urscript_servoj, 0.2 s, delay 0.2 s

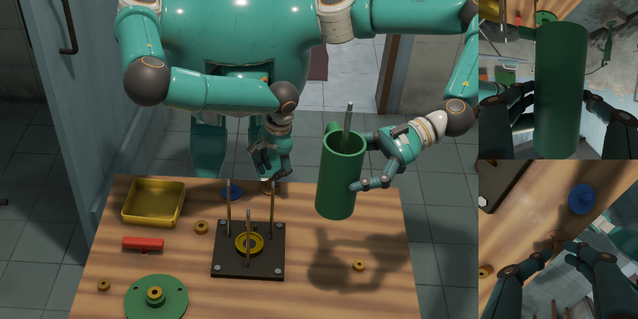R joints 126 23 -94 110 -82 72 69, 308 71 63, -8 -7 -99, -74 -66 11, 18, tips 0 -18 146, 12 17 147, -12 17 147. L joints 117 95 -97 104 10 36 -7, 574 180 311, 36 -91 -22, 93 37 0, 67, tips 0 43 145, 12 -41 146, -12 -42 147. Torso joints 373. Base. Camera 1347 -26 1049, -74 1 -67, 3 100 -1
servoj([2.2055, 0.4058, -1.6439, 1.9258, -1.4247, 1.2483, 1.2005]) # right
rq_move(219) # right
set_thumb([0.000, -0.018, 0.146]) # right
set_index([0.012, 0.017, 0.147]) # right
set_middle([-0.012, 0.017, 0.147]) # right
servoj([2.0396, 1.6654, -1.6872, 1.8173, 0.1790, 0.6245, -0.1265]) # left
rq_move(120) # left
set_thumb([0.000, 0.043, 0.145]) # left
set_index([0.012, -0.041, 0.146]) # left
set_middle([-0.012, -0.042, 0.147]) # left
set_torso([0.373])
set_base([0.000, 0.000, 0.0000])

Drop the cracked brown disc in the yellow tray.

servoj([2.1701, 0.3588, -1.7080, 1.8962, -1.4856, 1.1979, 1.2173]) # right
servoj([2.0429, 1.6688, -1.6873, 1.8201, 0.1782, 0.6263, -0.1175]) # left
rq_move(150) # left
set_thumb([0.000, -0.005, 0.127]) # left
set_index([0.012, -0.001, 0.134]) # left
set_middle([-0.012, 0.000, 0.135]) # left
set_base([0.000, 0.000, -0.0002])
